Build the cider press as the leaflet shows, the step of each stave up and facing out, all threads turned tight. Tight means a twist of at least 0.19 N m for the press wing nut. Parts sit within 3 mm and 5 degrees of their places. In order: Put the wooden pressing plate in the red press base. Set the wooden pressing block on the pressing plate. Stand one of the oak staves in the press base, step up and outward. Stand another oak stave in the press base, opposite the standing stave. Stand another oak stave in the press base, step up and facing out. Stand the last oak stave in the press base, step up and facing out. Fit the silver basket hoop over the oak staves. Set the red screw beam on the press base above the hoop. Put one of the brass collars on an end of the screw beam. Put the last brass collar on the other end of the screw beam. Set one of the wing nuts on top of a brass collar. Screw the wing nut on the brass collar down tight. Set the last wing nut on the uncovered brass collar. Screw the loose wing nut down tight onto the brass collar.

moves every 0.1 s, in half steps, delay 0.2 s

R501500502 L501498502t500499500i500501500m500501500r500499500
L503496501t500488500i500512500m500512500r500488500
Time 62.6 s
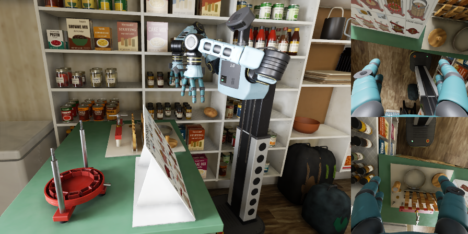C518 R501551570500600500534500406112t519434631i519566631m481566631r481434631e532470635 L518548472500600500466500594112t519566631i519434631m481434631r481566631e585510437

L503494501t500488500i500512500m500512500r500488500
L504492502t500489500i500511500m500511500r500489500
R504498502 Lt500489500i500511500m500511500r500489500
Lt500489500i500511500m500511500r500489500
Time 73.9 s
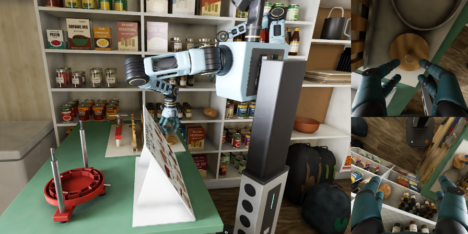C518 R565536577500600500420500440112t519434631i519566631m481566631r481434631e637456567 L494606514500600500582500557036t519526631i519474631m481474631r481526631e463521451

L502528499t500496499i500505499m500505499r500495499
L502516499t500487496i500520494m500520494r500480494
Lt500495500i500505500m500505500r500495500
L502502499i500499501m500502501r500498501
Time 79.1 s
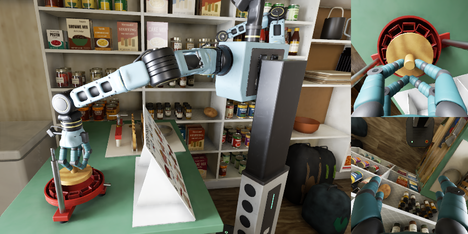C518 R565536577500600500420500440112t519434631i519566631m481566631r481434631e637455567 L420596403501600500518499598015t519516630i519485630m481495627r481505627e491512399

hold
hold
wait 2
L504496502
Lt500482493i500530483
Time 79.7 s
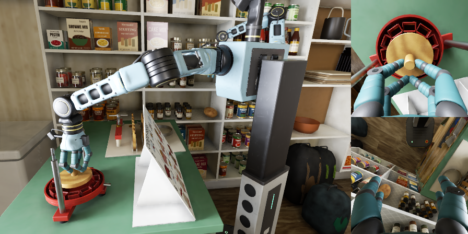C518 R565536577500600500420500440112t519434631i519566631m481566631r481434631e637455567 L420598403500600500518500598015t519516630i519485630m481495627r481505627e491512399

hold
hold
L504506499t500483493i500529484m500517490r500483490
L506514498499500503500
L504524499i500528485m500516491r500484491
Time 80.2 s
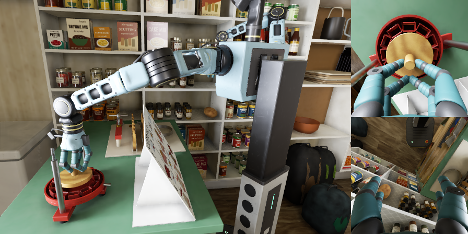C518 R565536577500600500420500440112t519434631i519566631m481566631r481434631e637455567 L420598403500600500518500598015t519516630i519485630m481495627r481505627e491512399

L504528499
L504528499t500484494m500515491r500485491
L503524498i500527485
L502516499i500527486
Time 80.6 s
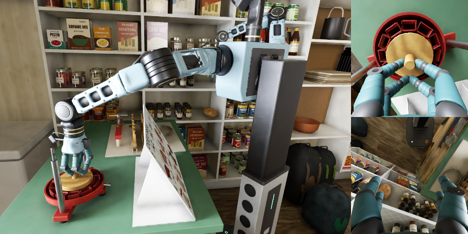C518 R565536577500600500420500440112t519434631i519566631m481566631r481434631e637455567 L421601403500600500518500598015t519516630i519485630m481495627r481505627e490513400

Lt500484494m500515492r500485492
hold
hold
Lt500485494i501526486m500514492r500486492
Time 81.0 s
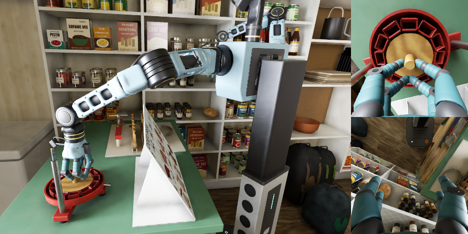C518 R565536577500600500420500440112t519434631i519566631m481566631r481434631e637455567 L420605403499600500518500598015t519517630i519485630m481495627r481505627e489513401

L503498501t500486495i501525487m500513493r500487493
Lt500493498i500513495m500507497r500493497
Lt500499500i500501500m500501500r500499500
Lt500502500i500498500m500498500r500502500
Lt500504500i500496500m500496500r500504500
Lt500508500i500493500m500488501r500512501
Lt500508500i500492500m500486502r500514502
Lt500503500i500495500m500488502r500512502
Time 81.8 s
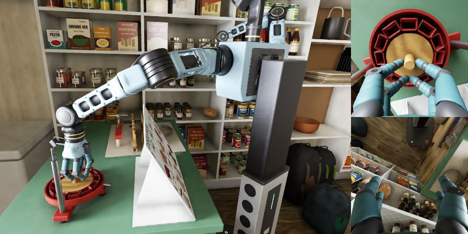C518 R565536577500600500420500440112t519434631i519566631m481566631r481434631e637455567 L421605403499600500518500598021t519519630i519482630m481492628r481508628e489513401

Lm500492502r500508502
L503490501m500495501r500505501
L503474501m500497501r500503501
L505448504t500510501i500490501m500488501r500512501
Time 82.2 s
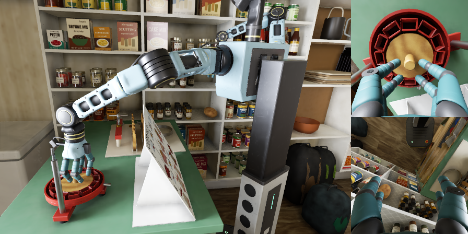C518 R565536577500600500420500440112t519434631i519566631m481566631r481434631e637455567 L420605403499600500518500598034t519525631i519475631m481479630r481521630e489513401

L506416508499500503500e532484476
L509402528501500504500t500508500e541482472
L516408552502500506500i500496500e538482474
L522432582502500506500e529486483
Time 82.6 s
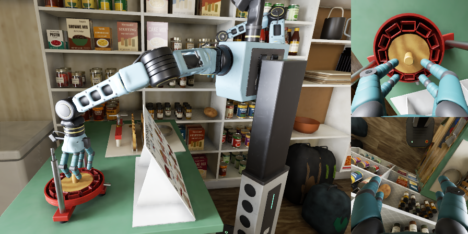C518 R565536577500600500420500440112t519434631i519566631m481566631r481434631e637455567 L421598404499600500518500598047t519532631i519469631m481469631r481531631e492512399

L527460607500500507500e515492490
L531482627503500508500
L532494636503500508500
L534498639503500508500
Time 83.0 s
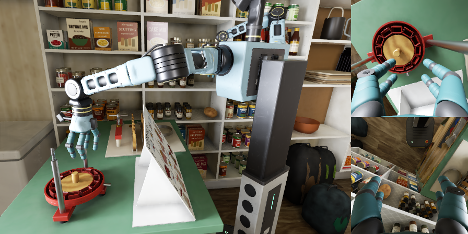C518 R565536576500600500420500440112t519434631i519566631m481566631r481434631e637455567 L423586415495600500518501598053t519535631i519465631m481466631r481534631e497509395

L534500639503500508500
L534500639503500508500e464504522
L536500638503500508500e458508526
L535500636503500508500e452510535
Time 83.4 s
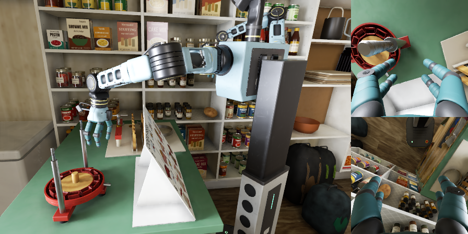C518 R565536577500600500420500440112t519434631i519566631m481566631r481434631e637455567 L428585438490599501518501598054t519535631i519465631m481466631r481534631e495508397

L535500636503500508500
L533500637503500508500
L534500639504500509500
L534498639504500509500
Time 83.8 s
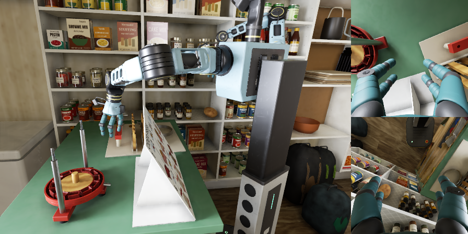C518 R565536577500600500420500440112t519434631i519566631m481566631r481434631e637455567 L433585461485599501518501598054t519535631i519465631m481466631r481534631e487509402

L535498636504500509500
L535498636503500508500
L535500636503500508500
L535500636503500508500
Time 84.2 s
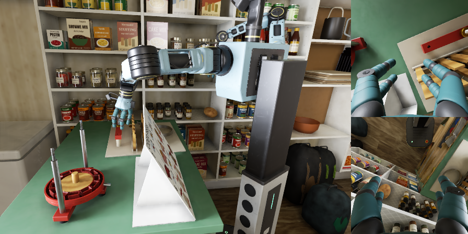C518 R565536577500600500420500440112t519434631i519566631m481566631r481434631e637455567 L438586484480598503517501598054t519535631i519465631m481466631r481534631e475511414

L535500636503502508500e453508619
L533500637504502509500e462506625
L533498637504500509500
L533498637504500509500
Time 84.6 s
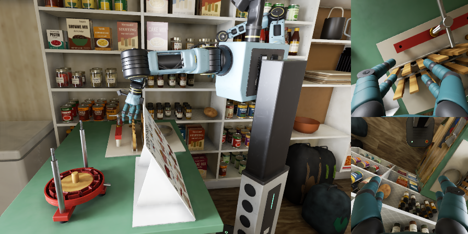C518 R565536577500600500420500440112t519434631i519566631m481566631r481434631e637455567 L443586508476597503517501598054t519535631i519465631m481466631r481534631e466513432

L535500636504500509500
L535500636503500508500
L535500636504500509500
L535500636504502509500
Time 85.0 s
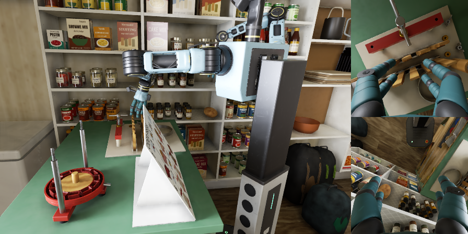C518 R565536577500600500420500440112t519434631i519566631m481566631r481434631e637455567 L448586531471596505517500598054t519535631i519465631m481466631r481534631e462514454

L534500634502502511500
L532504633502502511500
L531510631503500508500
L528530616503500508500
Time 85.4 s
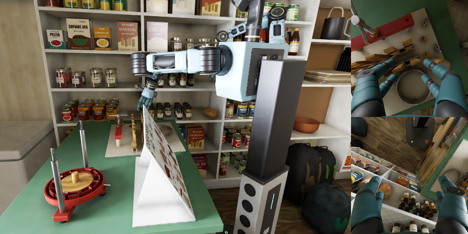C518 R565536577500600500420500440112t519434631i519566631m481566631r481434631e637455567 L453586554467594506518500598054t519535631i519465631m481466631r481534631e466517476

L523556591503500508500
L516568559503500508500
L509566530505502507500
L502550511
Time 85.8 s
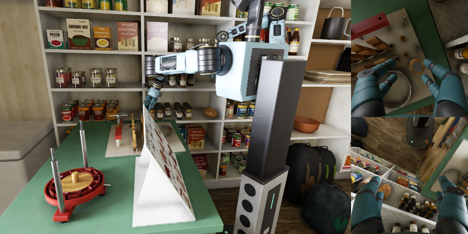C518 R566536577500600500420500440112t519434631i519566631m481566631r481434631e637455567 L458591575463593506517501598054t519535631i519465631m481466631r481534631e477521497

R499498496
hold
hold
hold
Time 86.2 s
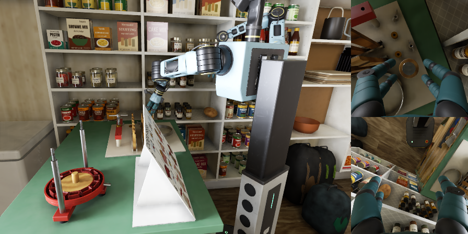C518 R566536577500600500420500440112t519434631i519566631m481566631r481434631e637455567 L459600579460592507518500598054t519535631i519465631m481466631r481534631e483526502

hold
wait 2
L498500494
hold
hold
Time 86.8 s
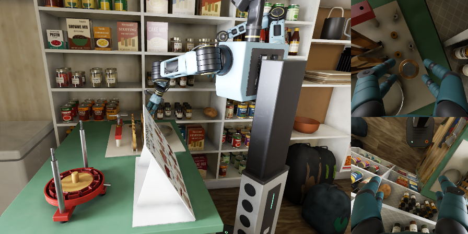C518 R566536577500600500420500440112t519434631i519566631m481566631r481434631e637455567 L459601579460591508518500598054t519535631i519465631m481466631r481534631e483526501

hold
L501498497
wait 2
L501512497
L501526497
L501538497
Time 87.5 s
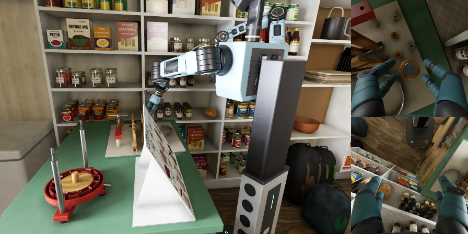C518 R566536577500600500420500440112t519434631i519566631m481566631r481434631e637455567 L458601579460591508518500598054t519535631i519465631m481466631r481534631e482526501

L499538498t500494500i500506500m500506500r500494500
L499530498t500488500i500512500m500512500r500488500
L502518499t500488500i500512500m500512500r500488500
Lt500493498i500512497m500512497r500488497
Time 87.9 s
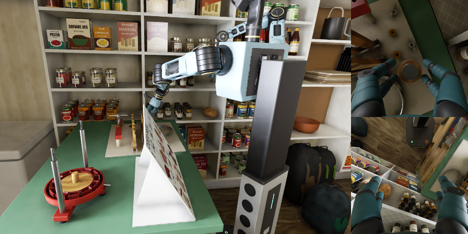C518 R565536577500600500420500440112t519434631i519566631m481566631r481434631e637455567 L458607579460591507518500598048t519532631i519468631m481468631r481532631e485529502

Lt500484494i500526490m500526490r500474490
Lt500480492i500532485m500533485r500468485
Lt499478491i500534483m500535482r500465482
Lt499478491i500535482m500536481r500463481
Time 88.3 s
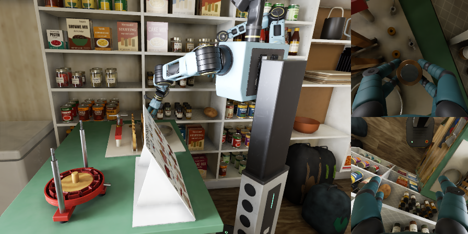C518 R566536577500600500420500440112t519434631i519566631m481566631r481434631e637455567 L458608579460591508518500598029t519523630i519477630m481477631r481524631e486530503

Lt499478491m500536481
L501490497
L499474496
L499444496500498500500
L502410496500496500500
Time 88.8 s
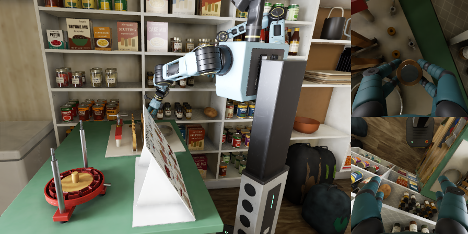C518 R566536577500600500420500440112t519434631i519566631m481566631r481434631e637455567 L458608579460591508518500598028t519522629i519478630m481477630r481523630e486530503

L501382494t499476490i500536480m500538479r500462479
L500366490500494500500t499475489i500539478m500541477r500460477
L498372472
L494390448499494498500
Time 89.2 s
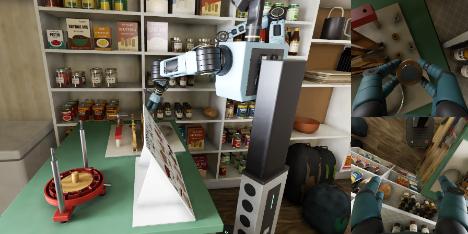C518 R565536577500600500420500440112t519434631i519566631m481566631r481434631e637455567 L458596579460591507517500599028t519522629i519478630m481477630r481523630e481524501

L488420419499494498500e445452431
L483452390499494498500
L481476370499494498500
L481488358497494499500
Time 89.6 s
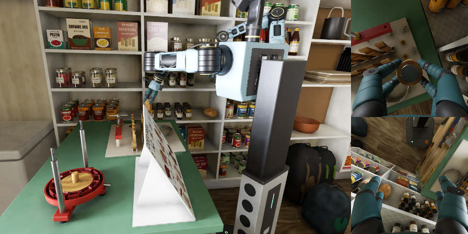C518 R566536577500600500420500440112t519434631i519566631m481566631r481434631e637455567 L457577572460591506514499599027t519522629i519478630m481477630r481523630e473514493

L481496355497494499500
L481498355497494499500
L483498354499494498500
L483498354499492498500
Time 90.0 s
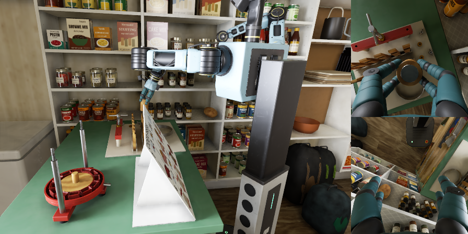C518 R565536577500600500420500440112t519434631i519566631m481566631r481434631e637456567 L454574550460591505511499599027t519522629i519478630m481477630r481523630e464511473

L481498355499492498500
L481498355
L481498355496494498500
L482498357496494498500
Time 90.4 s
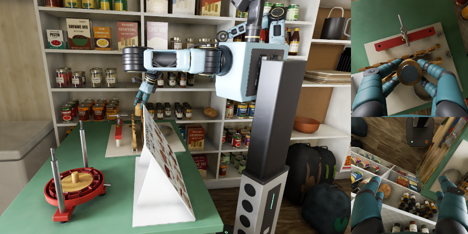C518 R565536577500600500420500440112t519434631i519566631m481566631r481434631e637456567 L450574527460592504508499600027t519522629i519478630m481477630r481523630e462511449

L482500357499492498500
L482498357499492498500
L482498357
L482498357497494499500
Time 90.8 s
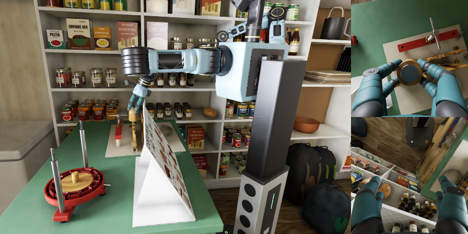C518 R565536577500600500420500440112t519434631i519566631m481566631r481434631e637456567 L447574503461592502504499600027t519522629i519478630m481477630r481523630e468511426

L482498357497494499500e602498394
L479498359499494498500e606500406
L476496362499494498500e607502420
L471498362499494498500
